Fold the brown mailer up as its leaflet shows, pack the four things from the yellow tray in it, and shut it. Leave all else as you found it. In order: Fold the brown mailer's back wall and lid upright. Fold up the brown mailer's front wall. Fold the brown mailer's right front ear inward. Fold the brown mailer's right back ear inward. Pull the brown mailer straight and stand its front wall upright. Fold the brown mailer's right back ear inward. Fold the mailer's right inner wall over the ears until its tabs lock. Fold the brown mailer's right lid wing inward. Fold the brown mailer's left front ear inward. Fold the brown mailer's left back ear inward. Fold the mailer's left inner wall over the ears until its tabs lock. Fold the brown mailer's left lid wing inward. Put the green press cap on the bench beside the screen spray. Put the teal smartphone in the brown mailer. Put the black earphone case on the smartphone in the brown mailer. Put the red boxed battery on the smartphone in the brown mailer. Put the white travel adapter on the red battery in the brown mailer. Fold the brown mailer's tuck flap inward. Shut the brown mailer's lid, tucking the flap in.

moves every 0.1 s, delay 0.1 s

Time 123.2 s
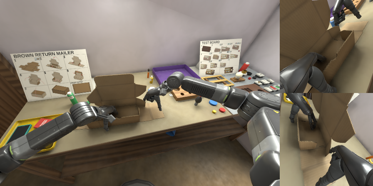C543 R519625356500598482415509552072t515488623i514607623m506543575r490540566l479539560e602570308 L462631332507600498474500403096t516508622i521396625m504393625r487393622l472395602e389594263

R487510488511483496500i502498501
R481512484513484495500i505498502
R474514484514484495500i506499501 Lm499490500
R468516483513484494500i507502500
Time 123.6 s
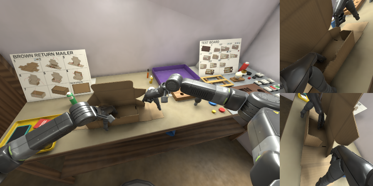C543 R515626355505600504407503537068t515488623i511598625m506543575r490540566l479539560e601570307 L461631332507600499474501403096t515508622i521396625m502396626r487393622l472395602e387594262

R463518486511486494500i507507499 Lt501500500
R500499505499501500500t500502501i508511498 L498501502500500499500m502488499 B500500500
R511495508494505501500i509514497 Lm502489500
Rt500501500 Lm504497500
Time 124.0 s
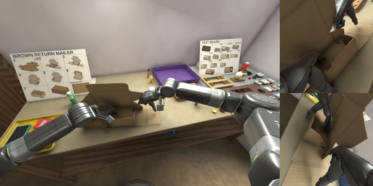C544 R514626354505599510406501534069t515489623i517602625m506543575r490540566l479539560e601572308 L461631332508600502475504403096t516508622i521396625m502385625r487393622l472395602e389594261

Ri500502499 Lt500500501m502507501
Ri497498500 Lt500503501m501509501
Ri498497501 Lt499504500m500508500
Ri497498500
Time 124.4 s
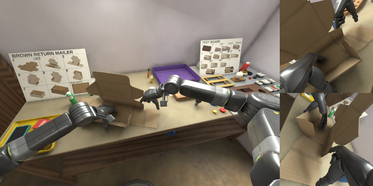C544 R515625355505600508406502535070t515490623i517605624m506543575r490540566l479539560e603570306 L462631332508600499475501403096t516510623i521396625m504391626r487393622l472395602e389594261

hold
hold
hold
hold
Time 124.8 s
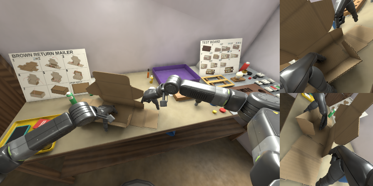C544 R515625355506599508406502535067t515490623i515599626m506543575r490540566l479539560e603570306 L462631332508600499475501403096t515512623i521396625m504393625r487393622l472395602e389594261

hold
hold
hold
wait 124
R519498497500501500500
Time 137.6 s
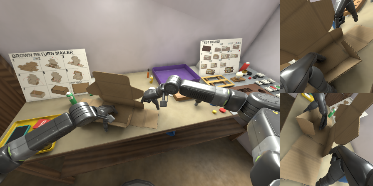C544 R515626355506600508406502535068t515489623i515602625m506543575r490540566l479539560e603570306 L462631332508600499475501403096t515512623i521396625m504393625r487393622l472395602e389594261

R536497495500502500500t500498500i500504499
R535497489499508501500
R516498483498513502500
R499499480498518503500
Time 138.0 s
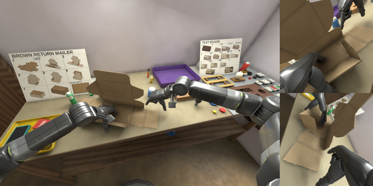C544 R525625352505600507409502541072t515488623i515605624m506543575r490540566l479539560e610569300 L462631332508600499474501403096t515512623i521396625m504393625r487393622l472395602e389594261

R491500480498520503500 Lt500498501i500501500m500503500r500503500l500502501
R488501479497521503500 L498496499
R486501479497521502500 L498492498t500495501i500502500
R483504479498522502500e491508507 L498489498t500494501i500498499r500503500l500502501
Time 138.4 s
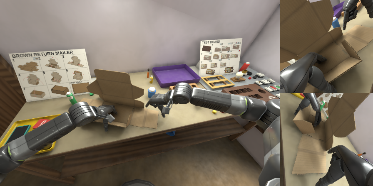C544 R522626344502600502424501565072t515488623i515606624m506543575r490540566l479539560e612571297 L461630332508600499475501403096t515510624i521401626m504396625r487396622l472397603e389594261

R479506480499521502500 L499490497t500488503i500499500m500502501r500505500l500504502
R480510483499518501500 L499492498500500501500t500497501i500499499m500505500l500501501
R483513488500513500500 L498494499t500497500r500505500l500502501
R491515494500508500500 L498496500500501501500i500501499m500504500r500504500l500504502
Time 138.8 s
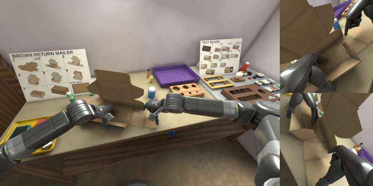C544 R515630338501600500442500582072t515488623i515606624m506543575r490540566l479539560e606576301 L461627331507600499475501403087t515503625i521402626m504400625r488401622l472399604e388593262

R496516496 L499497500500501501500t500499499i500503499m500505500r500505500l501503502
R500510498 L499497499500501502500t500497500i500504500m500505500r500504500l500505502
R501507498 L499497499t500496500i500505500m500505500r500505500l500502501
L499498500500501502500t500495500i500505500m500505500r500504500l500505502
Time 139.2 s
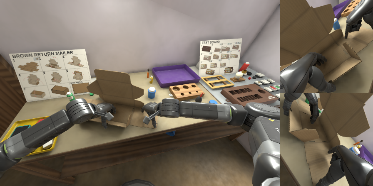C544 R514632337500600501445499583073t514486622i515606623m506543575r490540566l479539560e605578302 L460626332505600499473500404081t515501625i521405625m504405625r488406622l472406607e388592262

Rt502502501 L499499501m500505500r500505500l500504501
L499498501500501502500t499501500i500505500m500505500r500504500
L498498501i500505500m500505500r500505500l500503500
Rt502503501i501499500 L498498501500501502500i500505500m500505500l499500499
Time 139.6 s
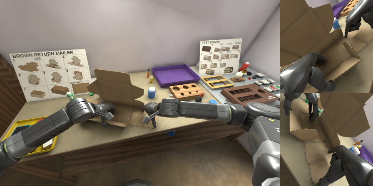C544 R514632337501600501445500583073t514487623i514606623m506543575r490540566l479539560e605578302 L460626332503600499472500404072t516499625i521412625m504412625r488412622l473414610e388591263

Rt503503501 L498498501t499496500i500501500m500501500r500504500l499500499
Ri502499501 L498498501500500502500t500483500i500505500m500502499l499499499
Lt500477499i500508500m500503499l499498499
Ri502498501 L499498500500501501500t500470497i500513499m500506499l499497498
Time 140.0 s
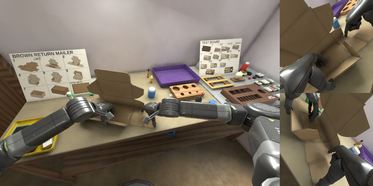C544 R514632338501600501445500583073t515487623i515607623m506543575r490540566l479539560e605578302 L459626332501600499472499404062t517492625i521416625m504414625r488416622l473418611e388591264

L499499501500501501500i500510500l499496498
Rt502503501 L498499501t500484497i500507499l499496498
Rt502504501 Lt498511501i500498500m500505501r500507500l500504498
Ri502497501 Lt497516502
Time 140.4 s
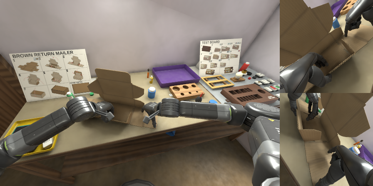C544 R514632338501600501445500583073t516487623i515606623m506543575r490540566l479539560e605578302 L459625332499600499472499404030t517469623i521428625m504420624r488416622l473417611e389590264

Ri502496501 Lt497518502l500504499
Ri502495501 L500499500t499504500i500502500m500503500l499494499
Rt501505501i501493502 Lt500495500i500501501m500501500r500506500l499499500
Ri501491503 Lt501481497i500506499m500503499l500506499
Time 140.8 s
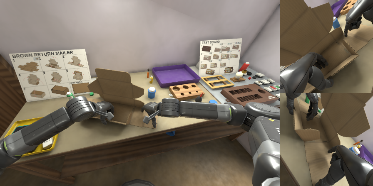C544 R514632338501600501445500583074t516486622i515606623m506543575r490540566l479539560e605578302 L459625332500600499472499404044t515484624i521425625m504425625r488424622l473418610e388590264

Rt501506501i501489503 Lt502471493i500512498m500505498
Ri502487504 Lt503469491i500514497m500507498r500501500l500505500
Ri502486504 Lt499510502i500496501m500500501r500498500l500499500
Ri502486504 L501499501t499513504i500494502m500497502r500501500l500501500
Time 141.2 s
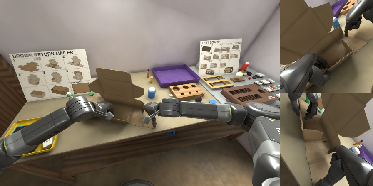C544 R514632338501600501445500583071t516487622i515604624m506543575r490540566l479539560e605578302 L459625332500600499472499404013t516461620i521436623m504430624r488428622l473426609e388590264

Lt499520505m500499502r500501500l500501500
Rt500505501 Lt500504501i500502500m500504500r500504500l500504500
Lt501492499m500502500r500504500l500505500
Lt501480495i500507498m500503498r500504500
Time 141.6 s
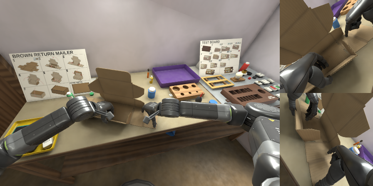C544 R514632338500600501445499583072t516487622i515603624m506543575r490540566l479539560e605578302 L459625332500600499472499404033t515478625i521431625m504430625r488430622l472428609e388590264

Rt499506501i502488503 Lt502473492i500510497m500504498
Lt501480493
L500499501t502479491i500509498m500505499
Rt499505501 Lt502486494i500505499m500503500
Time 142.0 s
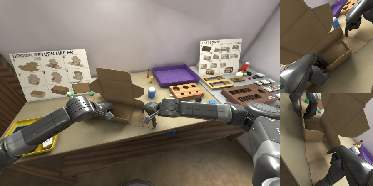C543 R514632338500600501445499584071t516487622i515603624m506543575r490540566l479539560e605578302 L459625332500600499472499404005t516457619i521440622m504434623r488433621l473431609e389590264

Lt501492498m500503500r500504500l500504500
Lt502487494i499509497m500504499
Rt498505501 Lt502486494i499510497
L500499501t502482492i499513496m500505499r500503500l500503500
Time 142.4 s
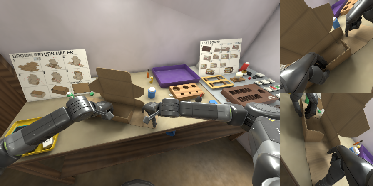C544 R514632338500600501445499584071t516487622i515603624m506543575r490540566l479539560e605578302 L459625332500600499472499404001t516455619i521440623m504438623r488436622l472434609e389590264

Lr500503500l500503500
L500499501t503482491i500514495m500504499r500503500l500503500
L500499501t503481490i500515494m500505499r500503500l500503500
Lt503480490i500516494
Rt498506501 Lr500502500l500502500
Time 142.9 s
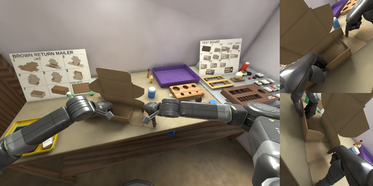C544 R514632338500600501445499584071t516487622i515603625m506543575r490540566l479539560e605578302 L459625332500600499472499404000t516454620i521441624m504441623r488441622l472439609e389590264

L500499501t503479489
Lt503478489i499516494m500505499r500502500l500502500
Lm500505498
Rt497506501 Lt503478488i500517493r500505498
Rt497505501 Lt503477488i500518493m500506498l500501500
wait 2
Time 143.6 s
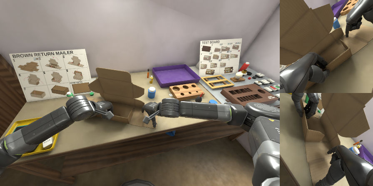C544 R513632338500600501445499584071t515487622i515602625m506543575r490540566l479539560e605578302 L459624333500600499472499404000t516455621i520442624m504442624r487443621l472442609e389590264

hold
Rt497506501 Lt503476487r501502499
hold
Rt497505501
hold
hold
hold
Lr500501500
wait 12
Li500519492m501506497
hold
hold
Lt503475486r499500500
hold
hold
hold
hold
hold
hold
hold
hold
Rt498505501
hold
hold
hold
hold
hold
hold
Lt502475486i499519491r500500501
hold
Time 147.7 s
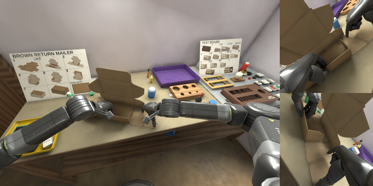C544 R513632338500600501445499584070t515488623i515602625m506543575r490540566l479539560e605578302 L459624333500600499472499404000t516455621i521442625m504442624r487442622l472442609e389590264

hold
Lt503476487m500505498r501507497
hold
Lr501504498
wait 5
Lt503475486i503520491r500502499
hold
hold
R501496498
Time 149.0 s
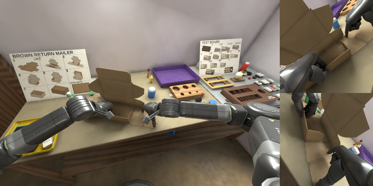C544 R513632338500600501445499584070t515488623i515602625m506543575r490540566l479539560e605578302 L459624332500600499471499404000t514455621i516442624m504442624r487443622l472442609e389590264

R502486498 L499500500
R503483500t499503500 L502499498500498500500t504475486r500501500
R505486501t501497500i499506499 L505499494500496500500
R507493503500497500500t502495500i499512497 L509499492499495500500
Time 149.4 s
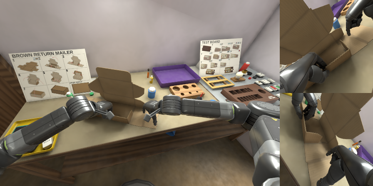C544 R514628337501600501445500583060t513493623i517592627m506543575r490540566l479539560e606576302 L460624332500600499473499404000t514455621i517442624m504442624r487442622l472442609e389590264

R508497504500494500500i498512497 L510499491499494501500
R509499506500492500500 L512499491499493501500
R509499506500492499500i499505498 L512500491500491500500
R508499507500491499500 L512500491500491500500i503521490r500501500
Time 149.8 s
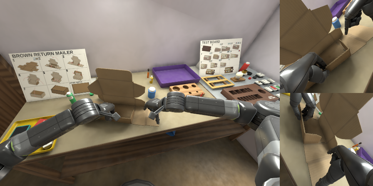C544 R518627339501600500437500578071t515488623i515604624m506543575r490540566l479539560e609574300 L464624329500600499483499402000t514455621i517442624m504442624r487443622l472442609e392592266

R508499508500491500500 L512499491500491500500
R507499509500490500500 L512499492500491501500
R507499510500490500500 L513499492500490500500t503474485i499518491r500500501
R506499510500490500500 L512500492500490500500i498517492m500506497
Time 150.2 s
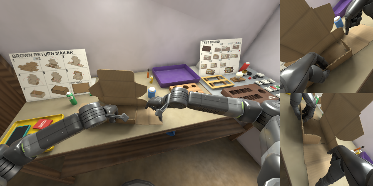C544 R520627343502600501429501571070t515488623i515602625m506543575r490540566l479539560e611572298 L468624326499600499493499400000t516455622i523443624m504442624r487442623l472442609e396594269

R505499510500491500500 L512499492499490500500
R504498509500491500500 L511499493499491500500i496515493r500499500e515502510
R503499509500491500500 L510499494500491500500
R502501508500492501500 L508499494500492500500
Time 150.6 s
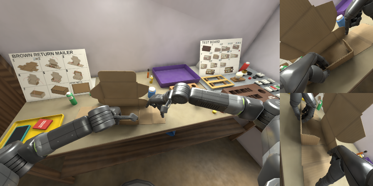C544 R522627347502600500421501561070t515488623i515602625m506543575r490540566l479539560e611571298 L473624324500600499506499400000t517455622i524443624m504441624r487440624l472442609e402597272

R501504507500493500500 L508500494500493500500i496516493r500503499
R501503506500494500500e498497503 L507500495500494500500
R501502505500495500500 L506501497500495500500
R501505503 L503500498i500519491
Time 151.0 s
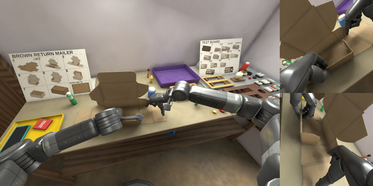C544 R523628350501600500416501554070t515488623i515602625m506543575r490540566l479539560e610570299 L476624322499600499516500401000t515455621i520442624m504441624r486440624l472442609e407598274

R500511500
R499515498
R499514498 Li495515493r500501500
R500510499
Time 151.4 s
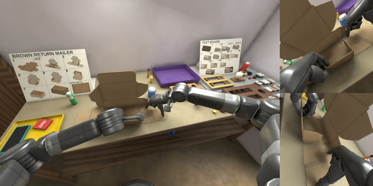C544 R523632351500600501415500552071t515487623i515602625m506543575r490540566l479539560e610571299 L476624322499600499517499401000t518456622i526443624m504442624r486441623l472442609e408599275

Ri501505498
Li497517492
Rt500502501i501506498
hold
Ri501507498
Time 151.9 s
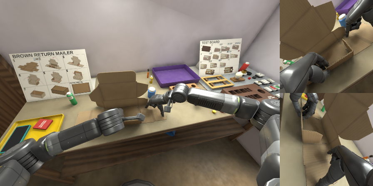C543 R523632351500600501415499552071t515487623i515603624m506543575r490540566l479539560e610571300 L477625322499600499517500401000t517455622i524443624m504441624r486440624l472442609e408599276

Ri501507498
R500503499
R500494499i501506498
R500489499t500502500 L499499499499498500500
R499489500500499500500t500501500 L499499498499497500500i496518492r501500500
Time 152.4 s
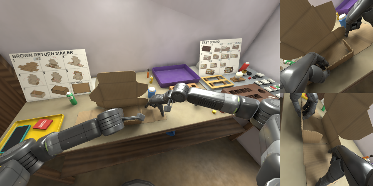C544 R523631350501600500415501552072t515488623i516608623m506543575r490540566l479539560e610571299 L477624322499600499517499401000t517456622i524443624m504441624r486440624l472442609e408599275

R499493500t500499500i500498501 L500498496500495500500
R499496501500498500500i499496502 L500499496500494500500
R499498502 L501499496500494499500r500503499
R499499502500498500500 L500500497499494499500
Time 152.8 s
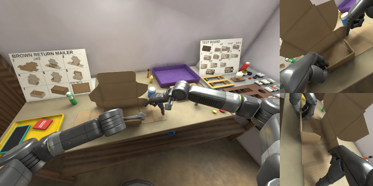C544 R523629351501600500414501551072t515488623i516608623m506543575r490540566l479539560e610570299 L477624321499600499523500403000t517456622i524443624m504441624r487439624l472442609e410599276

R499502501 L500500498t502473484r500504499l501501500
R499507500 L500500498500497500500
R500512499
R500514499
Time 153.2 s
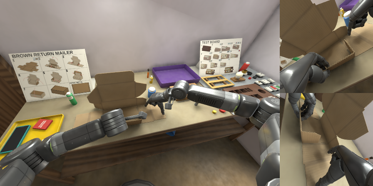C544 R523630352501600500413501550072t515488623i515605624m506543575r490540566l479539560e609571300 L477624321500600499528499404000t517456622i524443624m504441624r486439624l473442609e411600276

R500511499 Li496518491r501503499l500501500
R500509498500500499500
hold
hold
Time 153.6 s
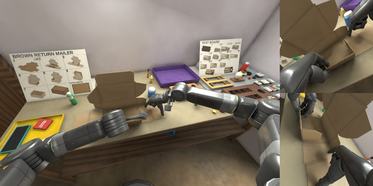C543 R523632353500600501413499550073t515486622i515605624m506543575r490540566l479539560e609572300 L477625321499600499529500404000t517456622i526444624m504441624r487439624l473442609e412600276

hold
Rt501503501i501501500 Lt502472483i494519490r501504499
hold
hold
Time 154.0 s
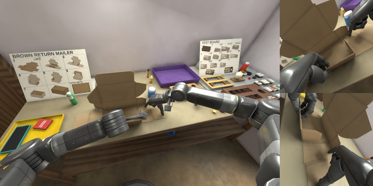C544 R523632352500600502413499550073t515486623i515605624m506543575r490540566l479539560e609572300 L477625321499600499528500404000t516456622i521443624m504441624r487440624l472443609e412600276

hold
Rt501503501 Lt503478489i500514494m501506498r500502499
Rt501504501 Lt501492497i500505498m500502499r500501500
L497499500499500500500t500501500i500499500m500499500r500499500l500499500
L496499502499502500500t500501500i499499500m500498500r500498500l500498500
